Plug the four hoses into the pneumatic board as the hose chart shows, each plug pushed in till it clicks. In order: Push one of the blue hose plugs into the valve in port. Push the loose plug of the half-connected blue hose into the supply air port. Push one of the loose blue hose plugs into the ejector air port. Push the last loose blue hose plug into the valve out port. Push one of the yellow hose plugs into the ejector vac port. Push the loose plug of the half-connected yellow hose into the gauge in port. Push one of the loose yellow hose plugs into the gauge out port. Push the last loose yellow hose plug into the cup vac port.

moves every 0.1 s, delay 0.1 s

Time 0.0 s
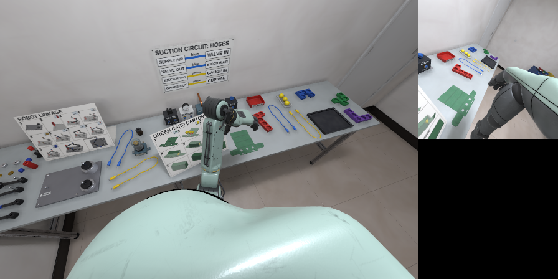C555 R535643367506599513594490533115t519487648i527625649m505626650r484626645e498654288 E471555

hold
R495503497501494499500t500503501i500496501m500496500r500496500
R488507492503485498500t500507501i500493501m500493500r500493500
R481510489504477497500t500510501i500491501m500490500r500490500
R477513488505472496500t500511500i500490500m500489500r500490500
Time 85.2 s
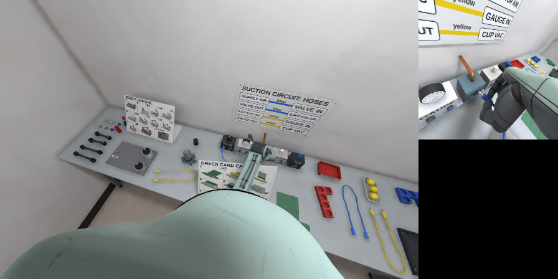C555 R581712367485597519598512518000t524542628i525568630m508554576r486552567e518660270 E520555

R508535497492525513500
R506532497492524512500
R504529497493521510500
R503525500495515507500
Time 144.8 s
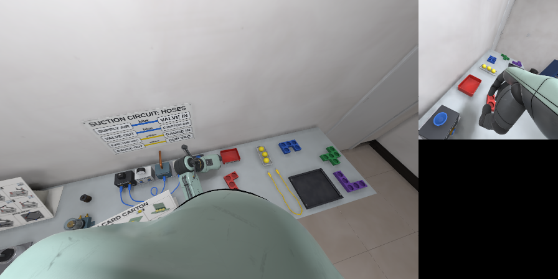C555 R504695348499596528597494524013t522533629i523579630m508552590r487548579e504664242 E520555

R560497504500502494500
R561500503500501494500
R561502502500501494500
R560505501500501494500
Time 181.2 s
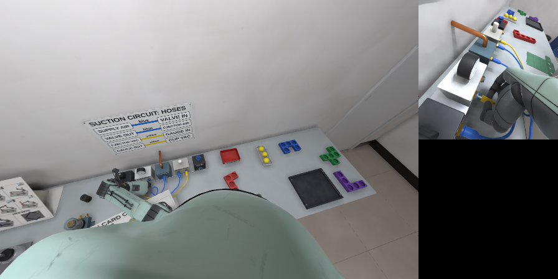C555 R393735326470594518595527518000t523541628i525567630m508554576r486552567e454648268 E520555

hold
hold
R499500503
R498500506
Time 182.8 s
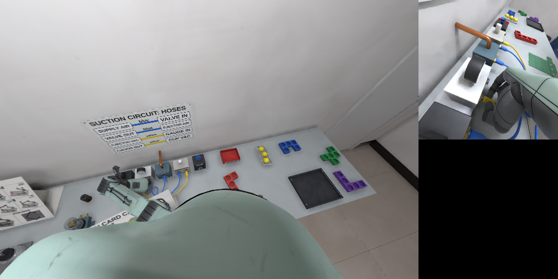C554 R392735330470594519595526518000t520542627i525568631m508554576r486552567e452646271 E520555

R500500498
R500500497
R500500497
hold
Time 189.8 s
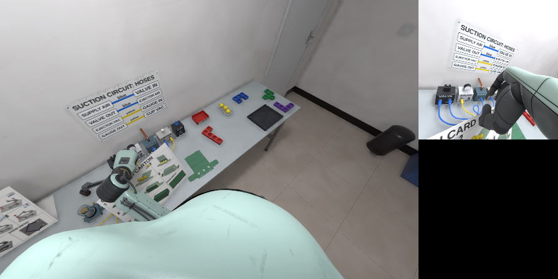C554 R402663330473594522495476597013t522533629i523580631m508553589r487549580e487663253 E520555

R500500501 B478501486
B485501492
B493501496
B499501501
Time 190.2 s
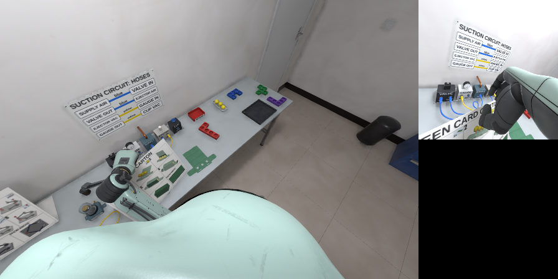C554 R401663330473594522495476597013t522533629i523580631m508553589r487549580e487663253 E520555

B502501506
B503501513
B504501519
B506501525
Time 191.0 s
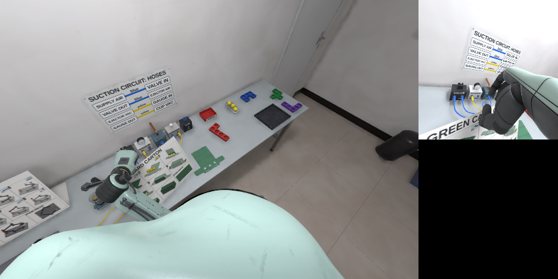C555 R401663329473594522495476597013t522533629i523580631m508553589r487549580e487663253 E520555

B511501551
B512501555
B513501558
R500500500 B513501561
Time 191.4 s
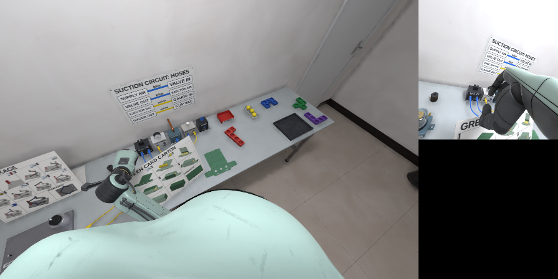C555 R401663329473594522495476597013t522533629i523580631m508553589r487549580e487663253 E520555

B514501564
B514501566
B514501567
B514502568
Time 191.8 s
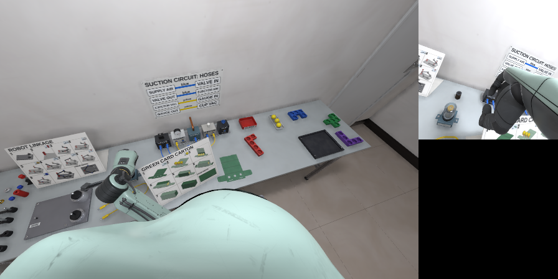C555 R401663329473594522495476597013t522533629i523580631m508553589r487549580e487663252 E520555

B514502568
B514502566
B514502564
B513502562
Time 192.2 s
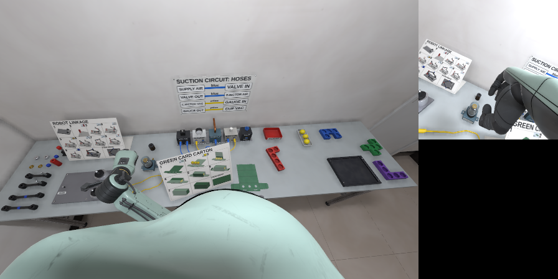C555 R401663329474594522495476597013t522533629i523580631m508553589r487549580e487663252 E520555

B512502560
B512502558
B511501554
B510501549
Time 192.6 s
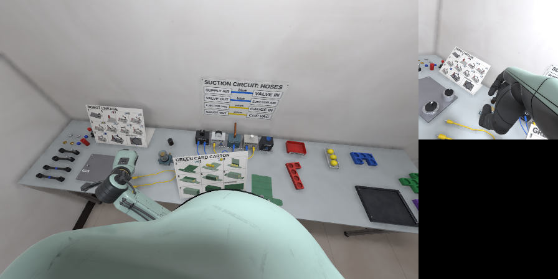C555 R401663329474594522495476597013t522533629i523580631m508553589r487549580e487663252 E520555

B509501546
B508501541
R500500500 B507501536
B506501531
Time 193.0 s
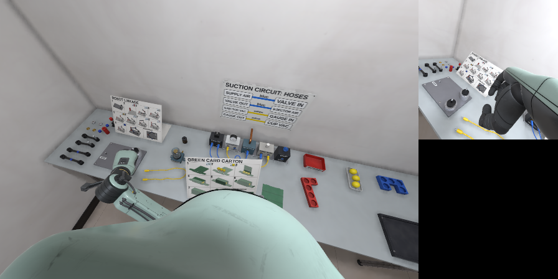C555 R401663329474594522495476597013t522533629i523580631m508553589r487549580e487663252 E520555

B505501525
B503501518
R501500501 B502501512
hold
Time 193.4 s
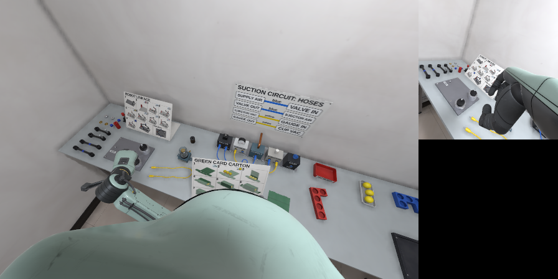C555 R401664329474594522495476597013t522533629i523580631m508553589r487549580e487663252 E520555

hold
hold
R501511505 B500500500
R502524511500501500500
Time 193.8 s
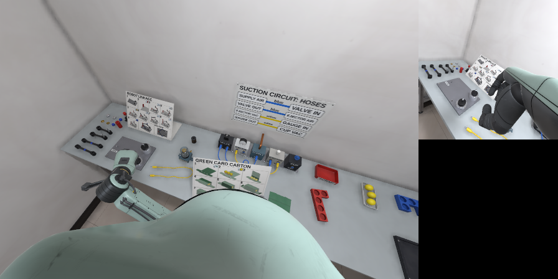C555 R401664330473594522495476597013t522533629i523580631m508553589r487549580e487663252 E520555

R503535517501502500500
R503541520501503500500
R504546522501503500500
R505549523501503500500
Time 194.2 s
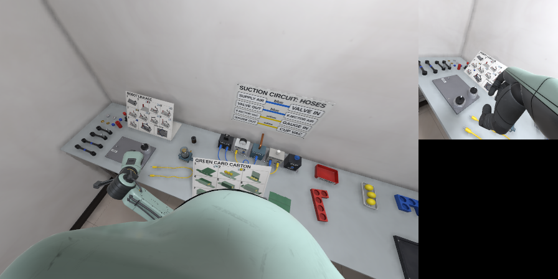C555 R402678336475594523497476597013t522533629i523580631m508553589r487549580e490663252 E520555

R505550524501503500500
R504549525501503499500
R504549525500502499500
R504550525499502499500
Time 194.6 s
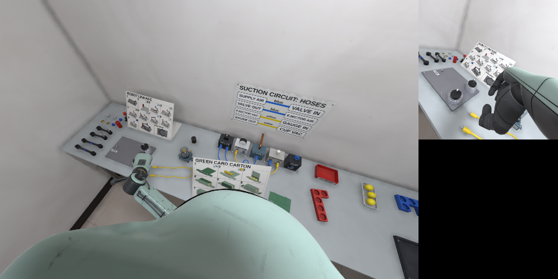C555 R404699347477594524501475597013t522533629i523580631m508553589r487549580e490663253 E520555

R503549525498503498500
R503547524497503496500
R502542523496503496500
R501536520496502496500
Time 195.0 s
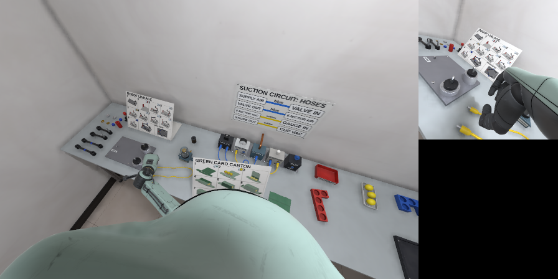C555 R406721358481596522504479598013t522533629i523580631m508553589r487549580e484661260 E520555

R501527515497502497500
R501518510497501498500
R501509506
R500502502500500499500
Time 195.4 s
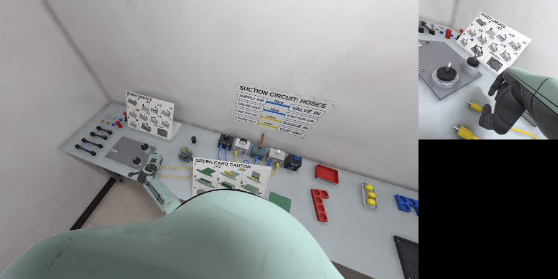C555 R407734364486598516505484599013t522533629i523580631m508553589r487549580e477658268 E520555

hold
hold
R495509502494501496500
R491518503489501491500
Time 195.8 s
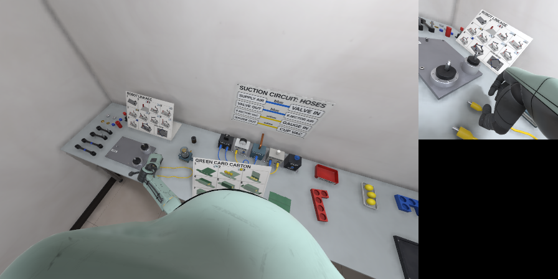C555 R407735365487598516505484599013t522533629i523580631m508553589r487549580e476657269 E520555

R490519503489500491500
R494519502492500493500
R498516500496500496500
R500512499
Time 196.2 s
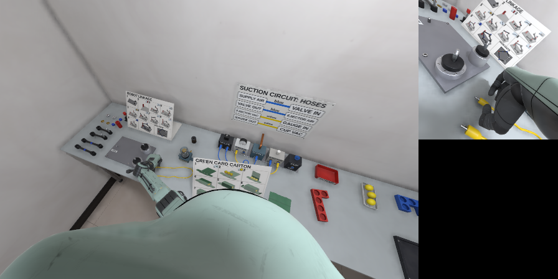C555 R404744365499600502505498600013t522533629i523580631m508553589r487549580e464648281 E520555

R501507499
hold
hold
Rt500501500i500499500
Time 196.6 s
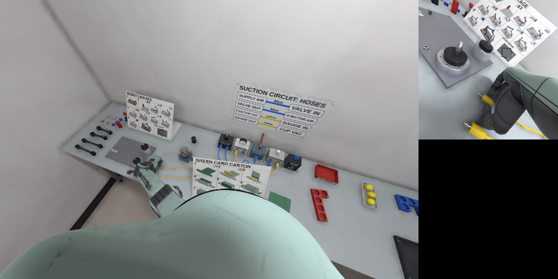C555 R404747365500600501505499600013t522533629i523580631m508553589r487549580e460646284 E520555

R500500500t500505500i500495500
hold
Ri500495500
Ri501495500
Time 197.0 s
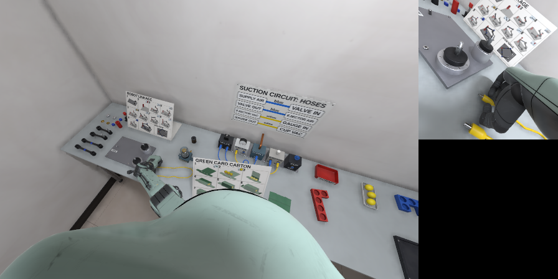C555 R404747365500600501505499600008t522537629i523576631m508553589r487549580e460645284 E520555

Rt500501500i501495500
Rt500501500i501495500
Rt500502500i500495500
Rt500501499i500497499
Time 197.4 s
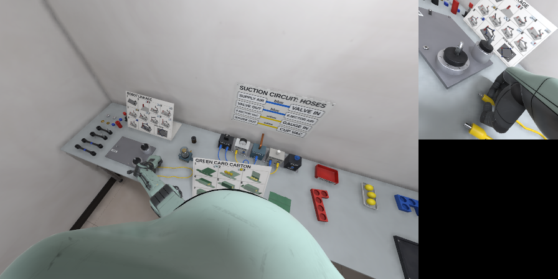C555 R404747365500600501505499600004t522539629i525571631m508553589r487549580e460645284 E520555

R500500500499500500500t502510495i502490494m500500497r500500498
Rt503519490i504483489m500500496r500500496
Rt503522488i504481487
Rm500500496r500500497
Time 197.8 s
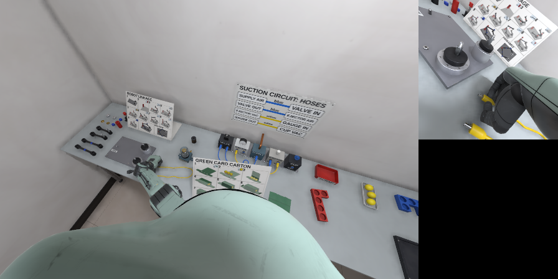C555 R404747365500600500505500600001t522540628i525568630m508553587r487549578e460645284 E520555

R501498500t503522489i504479488m500500496r500500497
R502489501501500500500i504479487m500500496r500500497
R504478502m500500496r500500497
R510471505502501500500m500500496r500501497
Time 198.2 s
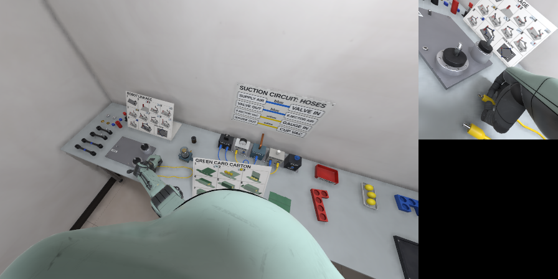C555 R404745366500600501505499600000t521542627i525568630m508553582r487549574e462647283 E520555

R518469508504502500500
R523467511505503500500m500500497r500501497
R527462514505504500500
R531457516506505500500m500501498r500501497
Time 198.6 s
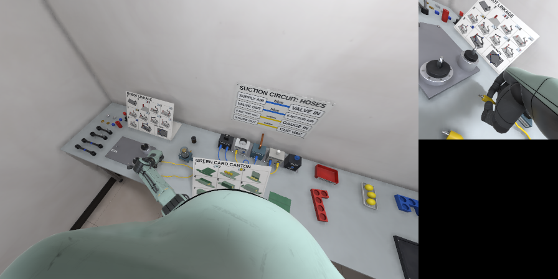C555 R411732369500600506508494600000t521542627i525568630m508553578r487550570e471654276 E520555

R534455517507505500500
R536455517507505500500
R537455517506506501500
R538456517506507501500
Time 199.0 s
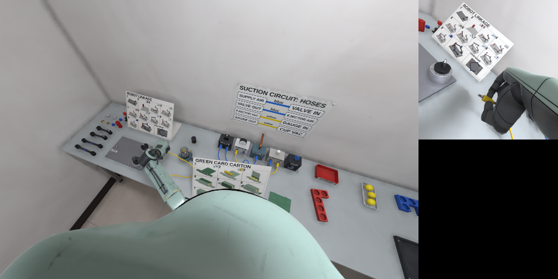C555 R425712377499599515515485598000t521542627i525568630m508554576r487551567e481658271 E520555

R540457517507508501500
R541459516507509502500
R544461515506510503500
R546463514506511503500
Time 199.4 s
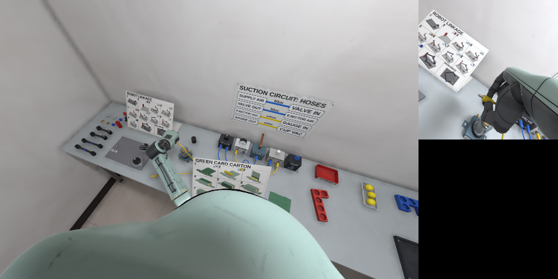C555 R443693384498597525526476594000t521542627i525568630m508554576r487551567e487660269 E520555

R549467512505512504500
R552472509504513506500
R556479505504515507500
R559486500503517508500
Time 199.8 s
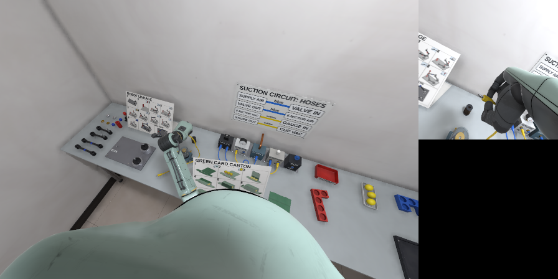C555 R464678389496595532544473585000t521542627i525568630m508554576r487551567e492660269 E520555

R560495495501518510500
R560503493499519511500
R560511491497521512500
R558517491497522512500
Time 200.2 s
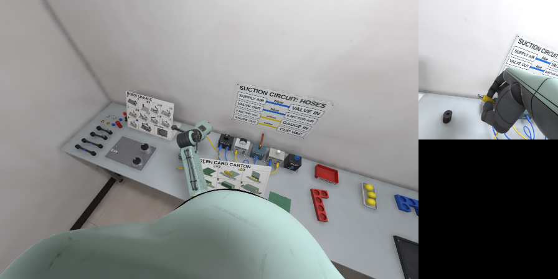C555 R490676388490593536569481570000t521542627i525568630m508554576r487551567e498662266 E520555

R555524491495523512500
R553529491494523513500
R550533491493523513500
R548537490492523513500
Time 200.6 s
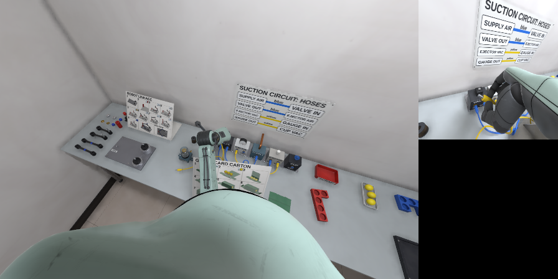C555 R514685384483592534590501543000t521542627i525568630m508554576r487551567e502662266 E520555

R545540490491522512500
R542543490490521512500t505521490i504479486r500501500
R539545491490521511500
R537545491489520510500
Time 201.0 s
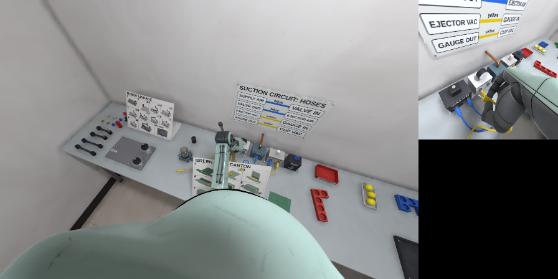C555 R534703379474592529597524509000t521542627i525568630m508554576r487551567e508660272 E520555

R533544491489518509500
R530542491490516508500
R525537492491514506500
R521531495493512505500
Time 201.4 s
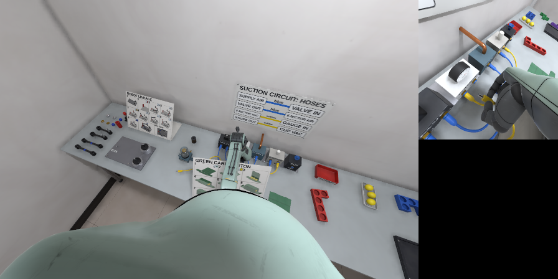C555 R549723375467592523590538478000t522542627i525568630m508554576r487552567e515656282 E520555

R514523502496507503500
R508516507498503500500t504522488i505478486
R504508506
R501502502
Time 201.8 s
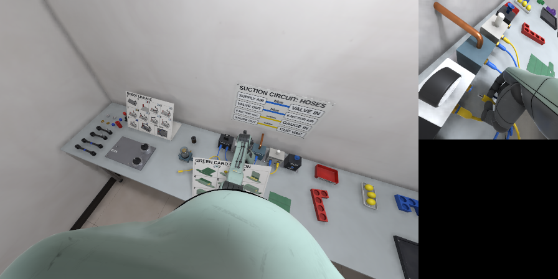C555 R555734375464591520584541465000t522542627i525568631m508554576r487552567e520651291 E520555

hold
R500500500500500500500
R500500500
hold
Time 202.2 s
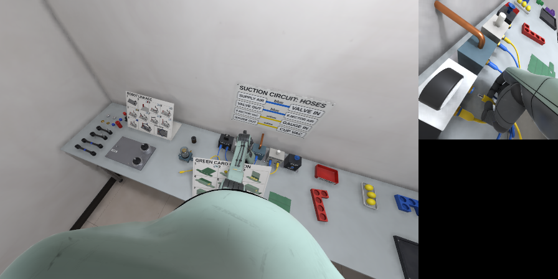C555 R556735376465591520584540464000t521542627i524568631m508554576r487552567e521650292 E520555

hold
hold
hold
hold
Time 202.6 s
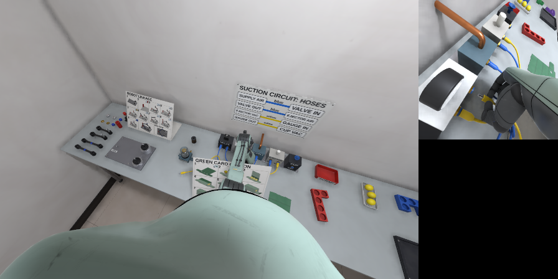C555 R556735376465591520584540464000t521542627i524568631m508554576r487552567e521650292 E520555

hold
hold
hold
hold
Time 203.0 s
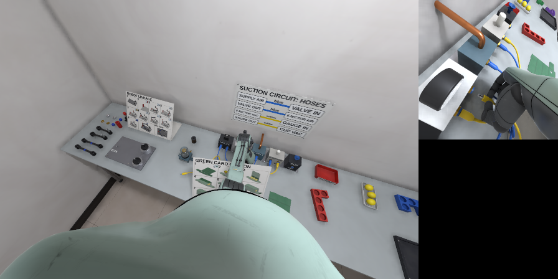C555 R556735376465591520584540464000t521542627i524568631m508554576r487552567e521650292 E520555

hold
hold
hold
hold
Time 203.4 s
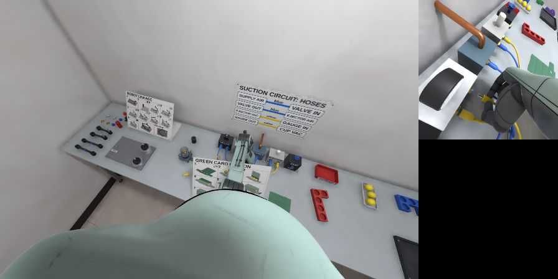C555 R556735376465591520584540464000t521542627i524568631m508554576r487552567e521650292 E520555

hold
hold
hold
hold
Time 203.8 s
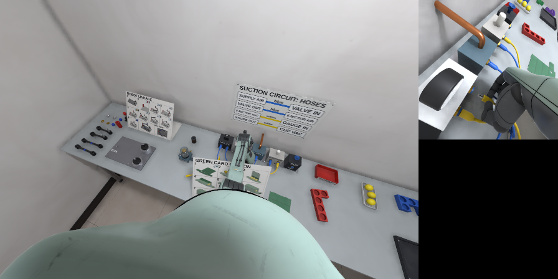C555 R556735376465591520584540464000t521542627i524568631m508554576r487552567e521650292 E520555

hold
hold
hold
hold
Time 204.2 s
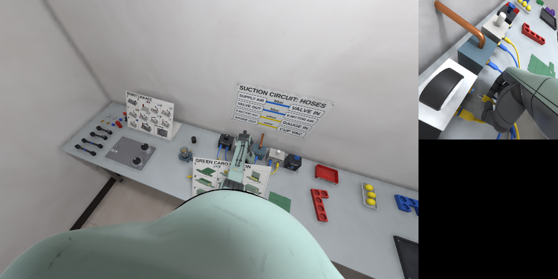C555 R556735376465591520584540464000t521542627i524568631m508554576r487552567e521650292 E520555

hold
hold
hold
hold
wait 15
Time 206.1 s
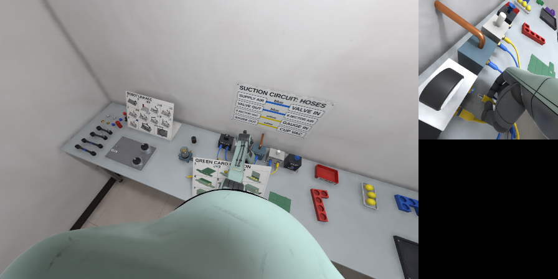C555 R556735376465591520584540464000t521542627i524568631m508554576r487552567e521650292 E520555

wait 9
R501500502498502501500
R501500505497504501500
R502499506496504501500
R502499505496504501500
